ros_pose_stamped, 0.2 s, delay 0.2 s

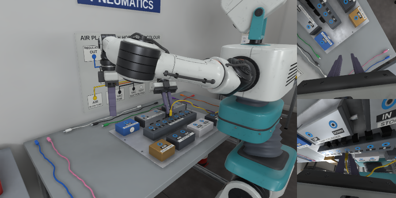R 393 86 80, -61 37 -71, -52 -85 1, 13. L 419 422 172, 0 0 -100, -87 50 0, 36. Base. Camera -167 799 462, 67 -66 -33, -70 -71 1
right_pose: {position: {x: 0.3928, y: 0.0856, z: 0.0797}, orientation: {x: -0.889, y: 0.251, z: 0.369, w: 0.101}}
right_gripper: {position: 0.0126}
left_pose: {position: {x: 0.4186, y: 0.4217, z: 0.1720}, orientation: {x: -0.501, y: 0.865, z: -0.001, w: 0.001}}
left_gripper: {position: 0.0364}
base: {forward: 0.0000, left: 0.0000, turn_left: 0.000}

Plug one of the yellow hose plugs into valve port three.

right_pose: {position: {x: 0.3907, y: 0.0862, z: 0.0759}, orientation: {x: -0.889, y: 0.251, z: 0.369, w: 0.101}}
right_gripper: {position: 0.0000}
